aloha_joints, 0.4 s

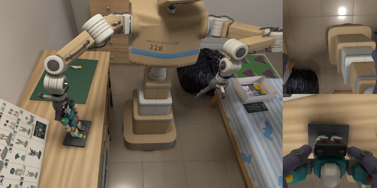R joints 122 6 129 80 41 39 4, 418 -532 1005, -4 -15 -99, -99 15 2, 57, tips 0 -37 146, 0 37 146. L joints 114 32 -100 117 -84 19 -96, 346 221 1026, 0 0 -100, 0 -100 0, 126, tips 0 75 146, 0 -74 147. Torso joints 529. Base. Camera 906 -231 1784, -61 9 -79, 6 100 7
[1.992, 0.561, -1.738, 2.042, -1.461, 0.327, -1.671, 1.00, 0.000, 0.075, 0.146, 0.000, -0.074, 0.147, 2.125, 0.104, 2.258, 1.395, 0.720, 0.687, 0.068, 0.45, 0.000, -0.037, 0.146, 0.000, 0.037, 0.146, 0.529, 0.000, 0.000, 0.000]

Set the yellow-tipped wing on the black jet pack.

[1.991, 0.561, -1.738, 2.042, -1.461, 0.326, -1.670, 1.00, 0.000, 0.075, 0.146, 0.000, -0.074, 0.147, 2.163, 0.097, 2.241, 1.400, 0.736, 0.720, 0.066, 0.47, 0.000, -0.038, 0.146, 0.000, 0.037, 0.146, 0.529, 0.000, 0.000, 0.000]
